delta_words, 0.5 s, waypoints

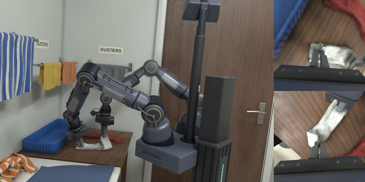R -159 475 1456, 0 100 0, -79 0 62, 5. L -284 531 1422, 18 89 41, 91 -31 28, 6. Base. Camera 552, 1 13 99, 100 -8 0

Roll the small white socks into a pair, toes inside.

R right 35 up 11 near 6 ccw 4 close 5 L left 5 down 3 away 6 ccw 5 open 2 B500500500
